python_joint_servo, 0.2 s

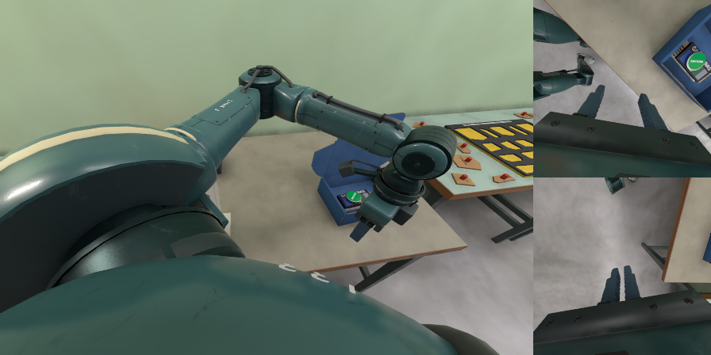R joints 96 59 -85 109 -84 98 -109, 427 -266 262, 0 0 -100, 35 94 0, 9. L joints 91 28 -92 113 91 -89 -6, 380 60 193, 0 0 -100, 100 0 0, 60. Torso joints 428. Base. Head 48 46. Camera 83 60 557, 47 51 -72, 74 -67 0
right.servo_j([1.679, 1.029, -1.490, 1.910, -1.459, 1.717, -1.897])
right.gripper.move(0.009)
left.servo_j([1.591, 0.486, -1.602, 1.965, 1.582, -1.548, -0.097])
left.gripper.move(0.060)
torso.move(0.428)
base.move(0.000, 0.000, 0.000)
head.move(0.836, 0.804)

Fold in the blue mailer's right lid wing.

right.servo_j([1.678, 1.027, -1.490, 1.907, -1.460, 1.717, -1.899])
right.gripper.move(0.010)
left.servo_j([1.591, 0.485, -1.603, 1.961, 1.582, -1.548, -0.100])
base.move(0.016, -0.026, 0.073)
